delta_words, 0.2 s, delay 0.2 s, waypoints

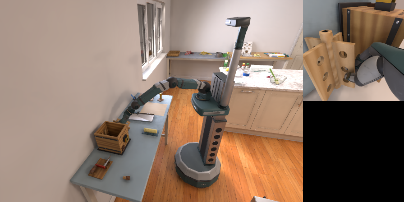R -323 797 990, -71 57 41, -25 35 -90, 3, tips 17 36 124, 21 54 126, 4 55 125. Base. Camera 908, -2 51 86, 100 4 0

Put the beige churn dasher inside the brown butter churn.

R up 88 tipaway 0 close 3t500514494i499487494m500498498
